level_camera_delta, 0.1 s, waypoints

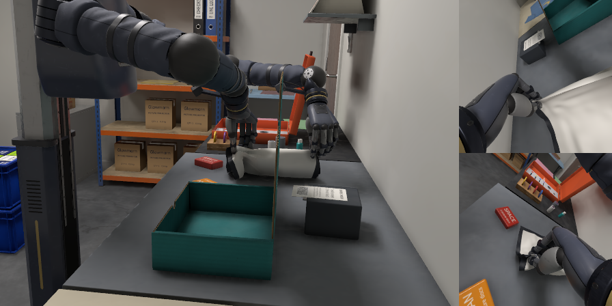R 25 293 1224, 0 100 0, 27 0 96, 0, tips 16 35 123, 21 47 125, 4 43 124, -12 47 122, -28 49 110. L 243 294 1201, 0 100 0, -13 0 99, 0, tips 15 -40 125, 21 -53 126, 3 -50 125, -12 -47 121, -27 -49 109. Base. Camera 386, 1 24 97, 100 -3 0

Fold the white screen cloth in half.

R492553463500500500500t504534482i497479489m502492496r500501500 L502553464500496500500t506459476i497526487m502511494r500499500l500500500 B500500500
